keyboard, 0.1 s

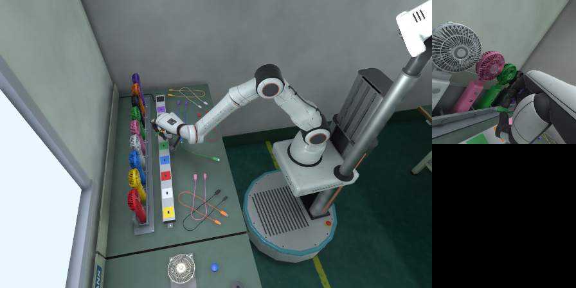R -314 1024 930, -44 84 32, -63 -54 55, 0, tips 24 53 154, 27 80 157, 9 64 90, -15 61 80, -31 59 72. Base. Camera 1137, -1 77 64, 100 1 0

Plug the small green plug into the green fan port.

> a3 f2 w4 k3 e3
